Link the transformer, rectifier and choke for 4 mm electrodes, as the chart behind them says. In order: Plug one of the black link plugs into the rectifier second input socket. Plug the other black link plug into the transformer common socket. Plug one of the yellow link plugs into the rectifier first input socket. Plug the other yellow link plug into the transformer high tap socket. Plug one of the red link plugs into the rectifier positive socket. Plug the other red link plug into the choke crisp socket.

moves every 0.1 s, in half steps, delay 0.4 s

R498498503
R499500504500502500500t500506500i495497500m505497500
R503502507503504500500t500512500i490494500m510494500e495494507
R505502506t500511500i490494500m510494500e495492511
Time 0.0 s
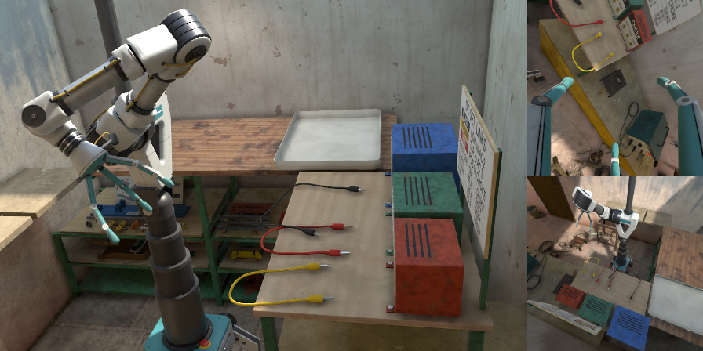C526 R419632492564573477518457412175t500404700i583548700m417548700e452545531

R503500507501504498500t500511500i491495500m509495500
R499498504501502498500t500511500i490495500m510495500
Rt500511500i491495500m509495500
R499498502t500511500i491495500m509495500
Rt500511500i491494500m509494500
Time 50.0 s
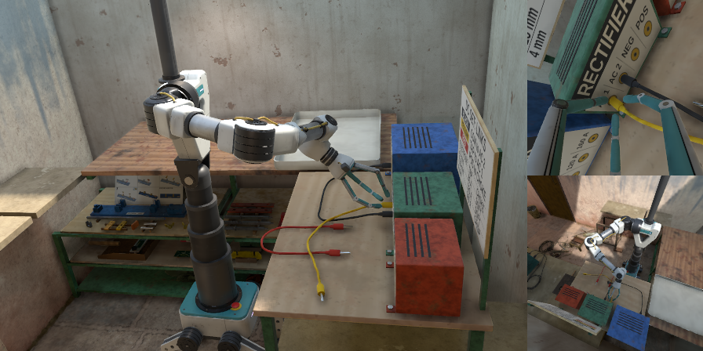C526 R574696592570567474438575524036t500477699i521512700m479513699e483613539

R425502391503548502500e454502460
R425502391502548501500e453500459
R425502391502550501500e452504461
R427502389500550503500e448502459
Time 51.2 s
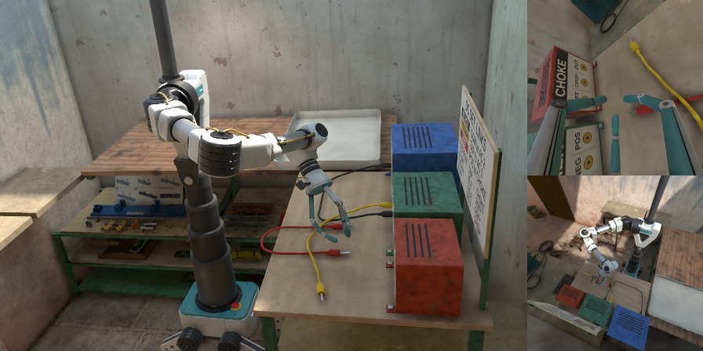C526 R536696541530571436471571565037t500475699i522512700m478513699e463614523

R453542425502538501500
R464538443502530501500
R479526468500518500500
R488512486
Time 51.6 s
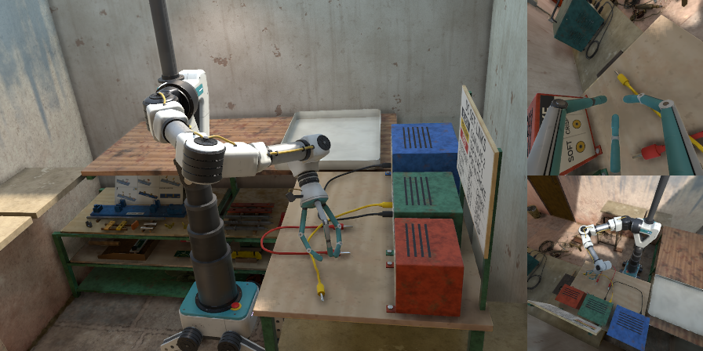C526 R522700521509572431491569572037t500475699i522512700m478513699e452615517

hold
hold
hold
hold
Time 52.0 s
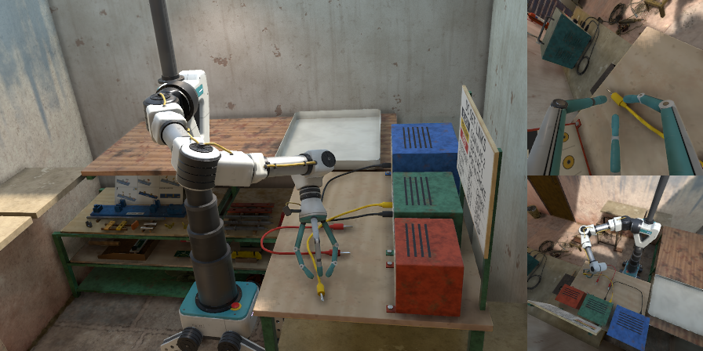C526 R517705513500573431500569573037t500475699i522512700m478513699e450617516

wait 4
R499496504
hold
hold
R499506494
R499516487
R498524482
R498528482t500502500i498499500m501499500
R499526484t500503499i495497498m504497499
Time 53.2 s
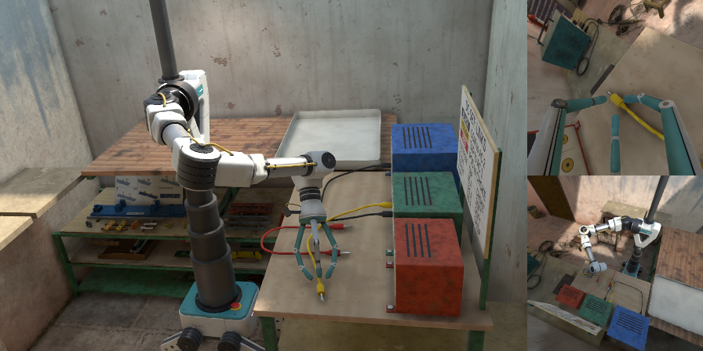C526 R517705513500572431501569572037t500475699i522512700m478513699e450617516

R498524489t500510497i486492495m513492496
R499514494t500500501i499500500m500499500
Rt500505499i494497499m506497499
Rt500496502i506505503m495504503
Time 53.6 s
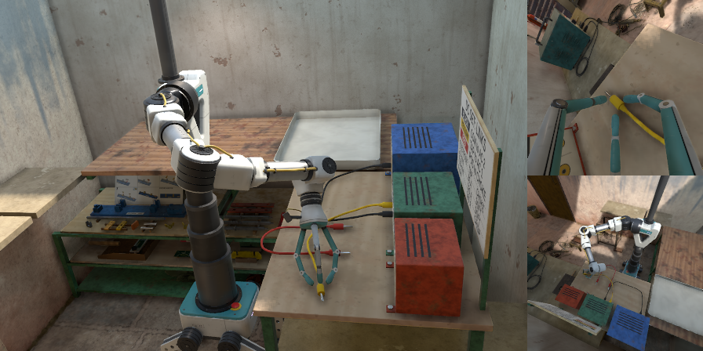C526 R517709510499572431501569572036t500476699i521512700m479513699e449619516

R499500502t500500501i504503502m499501502
Rt500502501m497502501
hold
Rt500505500
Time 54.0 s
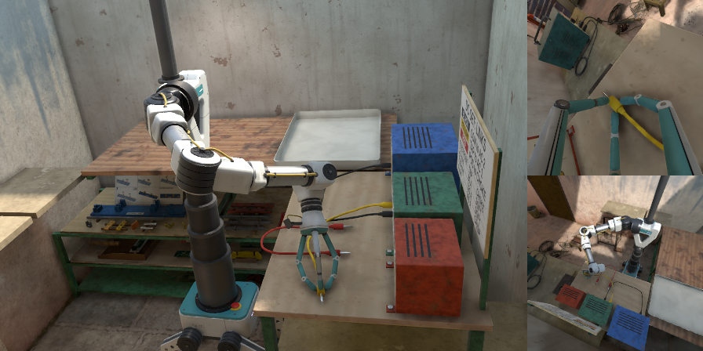C526 R517712509500572431501569572024t500481698i515508698m484509698e449620516

Rt500505498i493497498m508496498
Rt500506498i492496498m509495498
Rt500506498i492496498m509495498
Rt500507498
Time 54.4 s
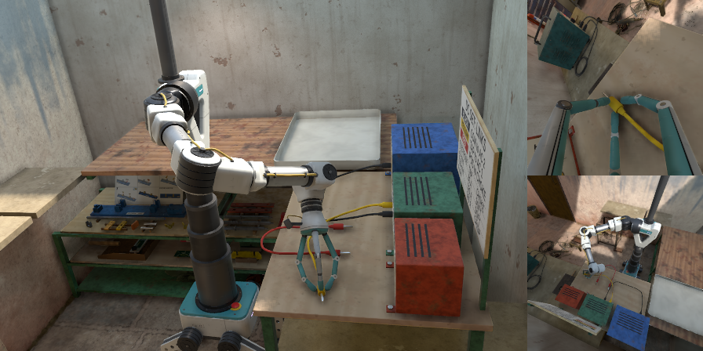C526 R517712509500572431501569572024t500483699i517509699m483509699e449620516

R499496504t500508498i492496498m509496497
R502482514500494500500t500509497i490495497m511495496
R506464529500488500500t500510497i489494496m512494496
R515436552498478499500t500509497i487493495m514493495
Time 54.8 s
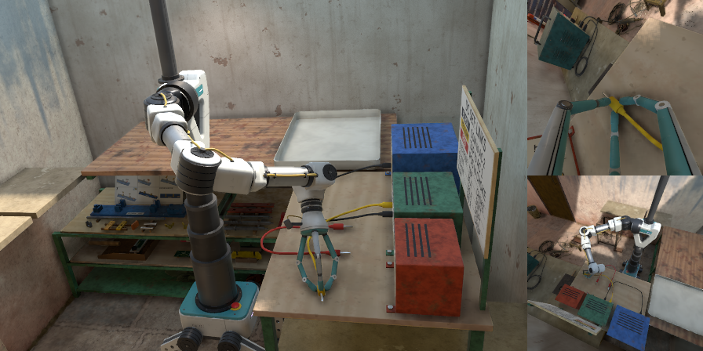C526 R517712509500572431501569572019t500484699i514508698m486507699e449620516

R521418574498470499500t500509497i485492494m516492494e503468500
R529424597498464499500t500509497i484491494m517491494e518468506
R537440614497460498500t500510497i482491493m518491493e536478515
R542464628497460498500t500511496i481491492m519490492e555490527
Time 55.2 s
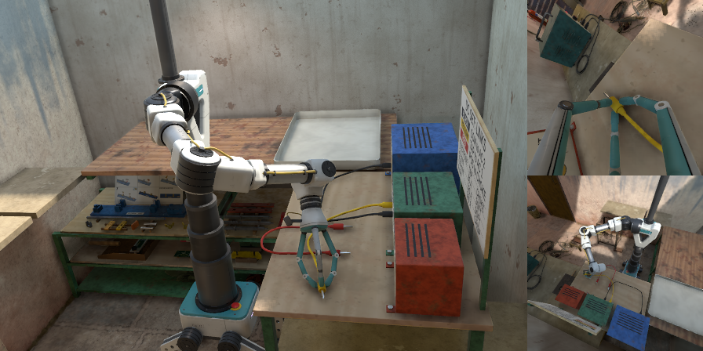C526 R518709511502572431498569572017t500487698i514507698m486507699e449619516

R545480634497460498500t500512496i479490492m521490492e563500532
R546490636497460498500t500513496i478490491m522489491e570504540
R546492636497460498500t500514495i477489490m524488489e570502542
R546494636498460499500i476489490m525488489e570504547
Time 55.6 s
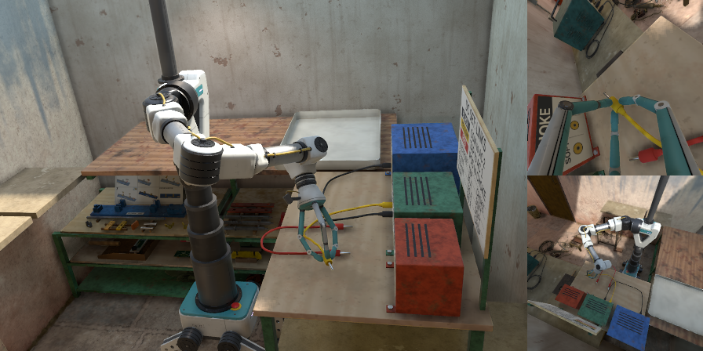C526 R524698527517572432484570570016t500488698i514507698m487507698e452615517

R548494637498460499500e570500550
R548494637498458499500
R546494636497458498500t500513496
R546494636498460496500
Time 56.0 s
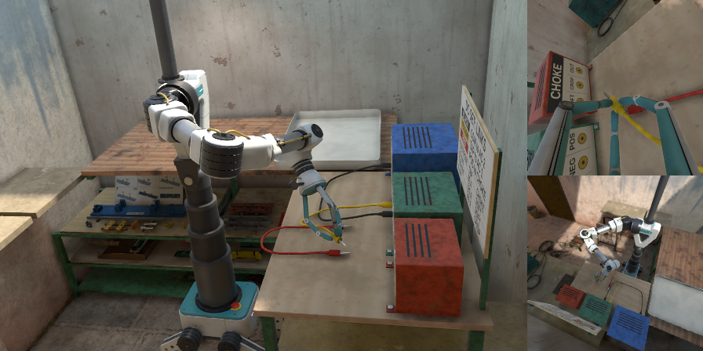C526 R534696548533570436470571563015t500488697i514507698m487507698e464615523

R546494636498460496500e560500560
R548494637500460497500t500512496i476490490m524489490
R549494635498458499500
R549494635498458499500t500511496i477491490m523490490
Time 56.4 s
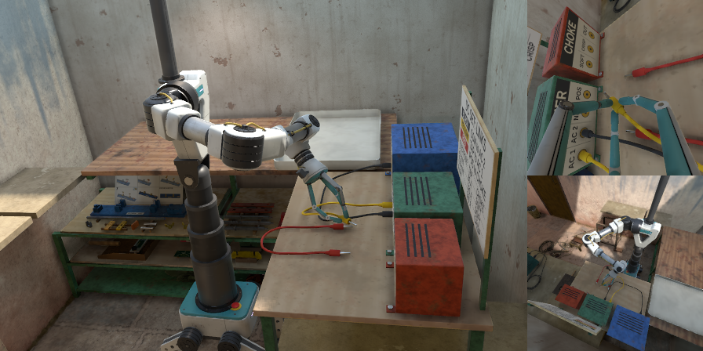C526 R543696571547569445457573554015t500489697i514507698m487507698e476615532

R547494634497460498500e547502565
R548496632498460496500e544498566
R552500627498458496500t500512496i474490490m525488489
R558512605500460497500i474490489
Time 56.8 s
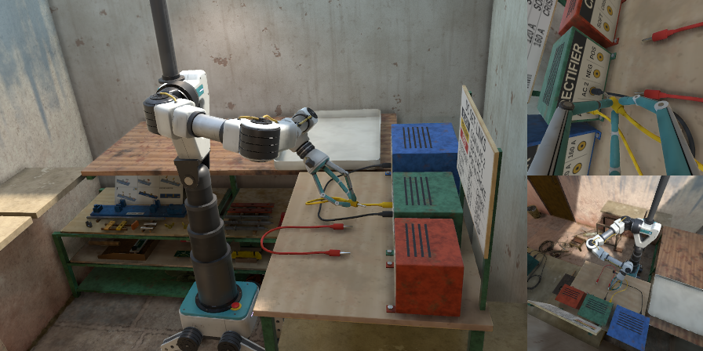C526 R553695593559568456447574542015t500489698i514507698m487507698e487615543

R562524576498462499500t500515494i470489487m529486486
R560534540498468499500t500517493i468487485m532485485
R552534517500474497500t500518493i466487484m533484484
R534526504m533484483
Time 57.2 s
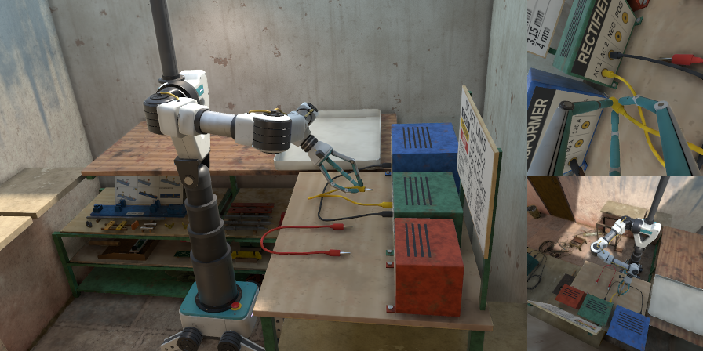C526 R562695615569566470440575527015t500489698i514507698m487507698e495615554

Ri465487483m534483483
R506504502500496500500t500514495i468489486m530486486
Rt500509497i474493490m524489490
hold
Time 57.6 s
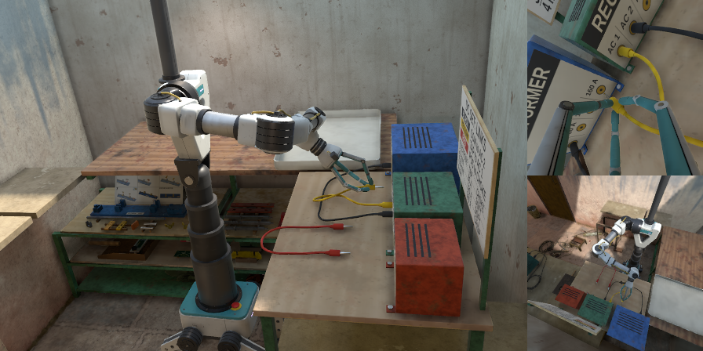C526 R572700622573565481437576516014t500489697i514507698m487507698e496617557

hold
Rt500510497i473493489m525489489
hold
hold
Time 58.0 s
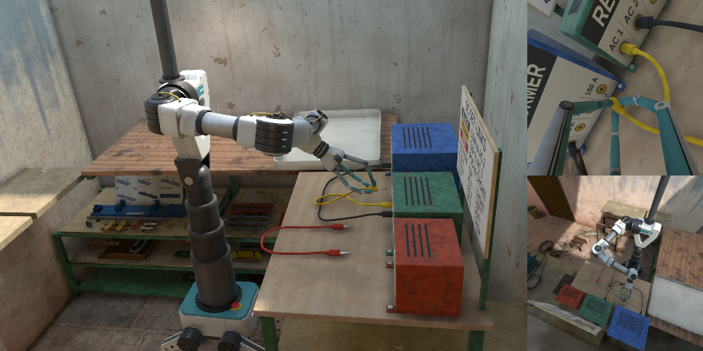C526 R574702622574565484436576514015t500489697i514507698m487507698e496618556

R504498501500504500500m525490489
R510498500500506500500
R512498501500508500500
R513496502500508500500t500509497e508496516
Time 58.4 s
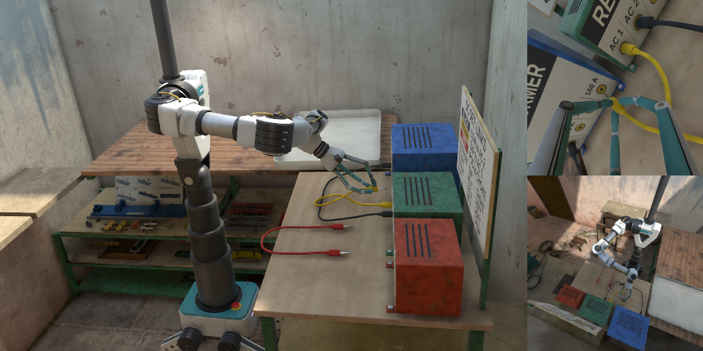C526 R574702622574565484436576514015t500489697i514507698m487507698e496618556

R514496500i473494489e506496512
R516496499i472494489
R516498499
R518498498m526489489
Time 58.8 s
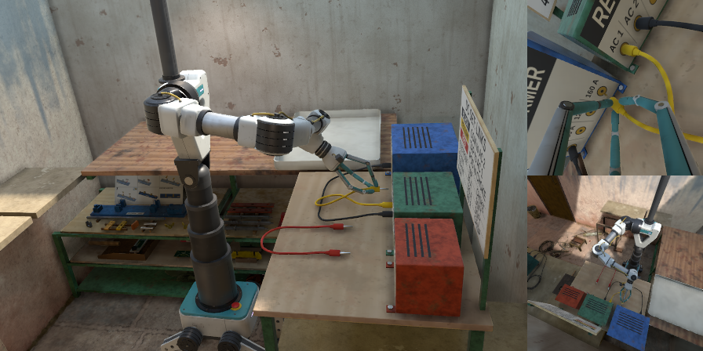C526 R576702622573565481437576517015t500489697i514507698m487507698e497618558

R523498499
R527496497t500511497i469492487m529488487
R531496495t500510497i470492488m528489488
R533494494i470492487
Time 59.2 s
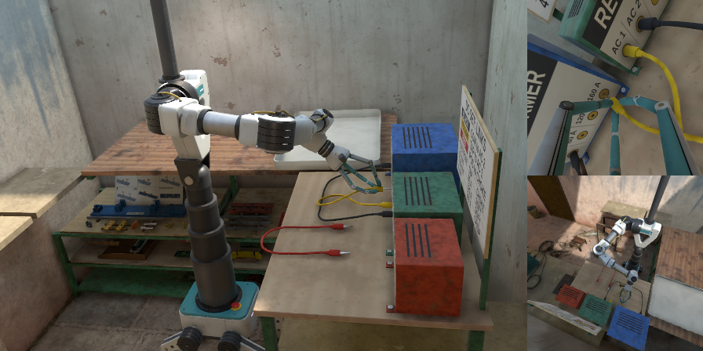C526 R578702621573565480437576518015t500489697i513508698m487507698e497618559

R537494492t500512496i466489485m532486485
R537492492t500515494i463487482m535483482
R540494492t500515494i459483479m539479479
R537494492
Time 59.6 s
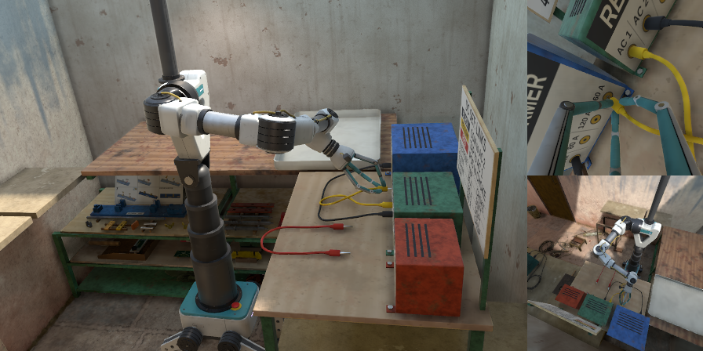C526 R583702620573566480437575518015t500490697i513509698m487509698e498618559

R528494495t500519491i466478483m533478483
R525496496
R511498498
R497502500m533476483e498500496
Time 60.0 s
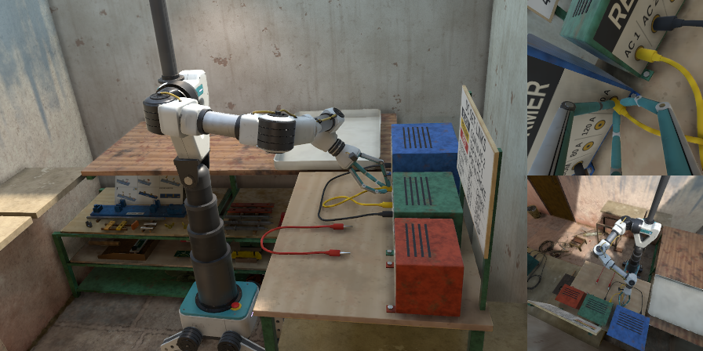C526 R586701620572566480436575518014t500493696i513511698m488511698e498618560

R492502501e498498496
R492502501
R493500503t500519492i466480483m533480483
hold
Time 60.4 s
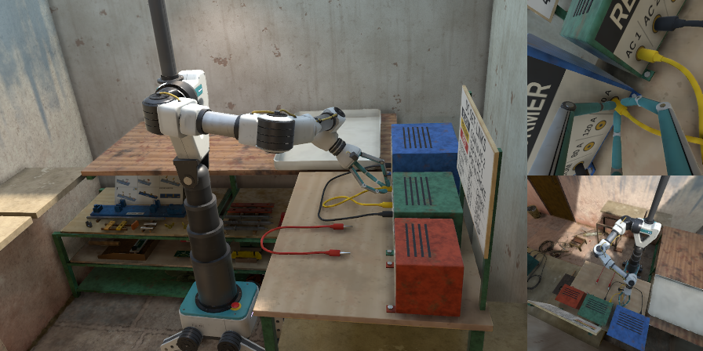C526 R586701620572567481436575518013t500496695i514511698m488511698e498618560

Rt500521491i466482484m533482484
Rt500514495i474488490m524487490
Rt500512496i476489491m522488491
Rt500513495
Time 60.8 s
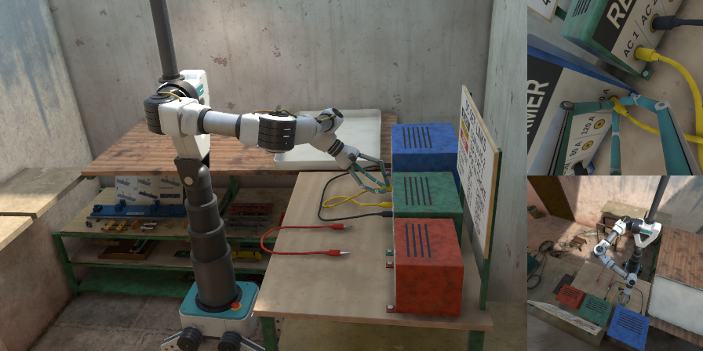C526 R586701620573566480437576518013t500493695i514508698m488508698e498618560

Rt500507498i488494496m512494496
Rt500501500i499500500m501500500
Rt500499500i501500500m500501500
Rt500499499i501501499m499501499
Rm500500499
hold
R490490503499500502500t500493501i505503501m495503501
R479476505499500504500t500487503i506503501m493504501
R458458497501498508500t500488503i504503501
R434448483502498514500m497501501
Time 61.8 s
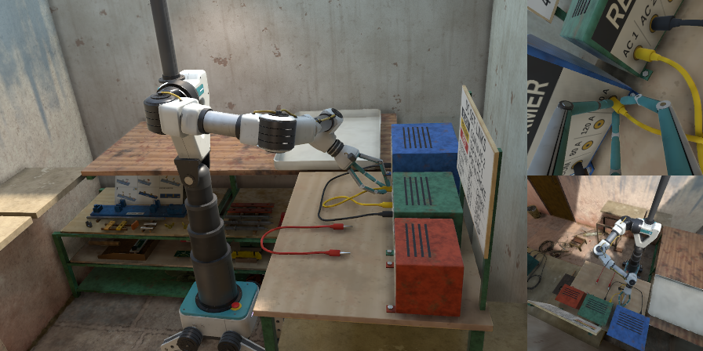C526 R585701620573565480437576518018t500490696i516509698m485510698e498618560

R415454457504496518500t500498501
R408470433505498521500e441460410
R406488411505498521500t500499500
R407496403505498521500
